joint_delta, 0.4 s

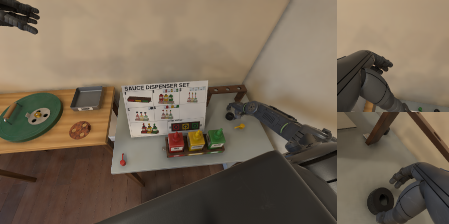R joints 7 54 -26 55 86 -22 -27, 441 -545 40, 0 0 -100, 99 -10 0, 56, tips 12 5 105, 20 74 106, 5 73 105, -8 34 55, -18 33 50. L joints 75 53 -43 106 82 -65 75, 561 142 611, 7 -81 -58, -99 -11 2, 81, tips 13 10 103, 18 -89 104, 3 -89 105, -11 -90 102, -24 -88 86. Torso joints 930. Base. Head -20 56. Camera 120 -25 768, 52 -19 -83, -34 -94 0

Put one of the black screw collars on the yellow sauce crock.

R523455512432531499413472t501509500i500491500m500491500r500501500l500500500 L500499500500500500500500 B500500500
